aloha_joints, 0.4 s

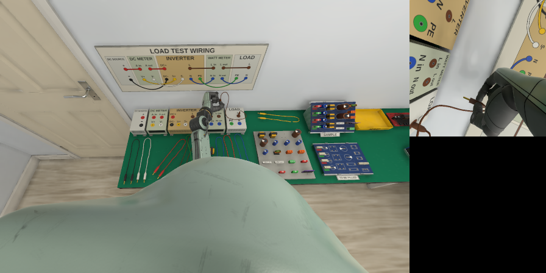R joints -20 5 99 -44 -38 -34, 703 84 193, 68 -66 -31, 70 72 1, 0, tips 23 46 129, 25 68 131, 8 54 75, -14 52 67. Torso joints 727. Base. Head 15 61. Camera 93 17 888, 46 12 -88, 26 -97 0
[-0.356, 0.079, 1.728, -0.771, -0.661, -0.598, 0.00, 0.023, 0.046, 0.129, 0.025, 0.068, 0.131, 0.008, 0.054, 0.075, -0.014, 0.052, 0.067, 0.727, 0.000, 0.000, 0.000, 0.263, 1.072]

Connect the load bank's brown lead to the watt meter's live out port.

[-0.352, 0.058, 1.603, -0.915, -0.558, -0.417, 0.00, 0.026, 0.068, 0.115, 0.029, 0.046, 0.116, 0.008, 0.054, 0.075, -0.014, 0.052, 0.067, 0.727, 0.000, 0.000, 0.000, 0.265, 1.072]
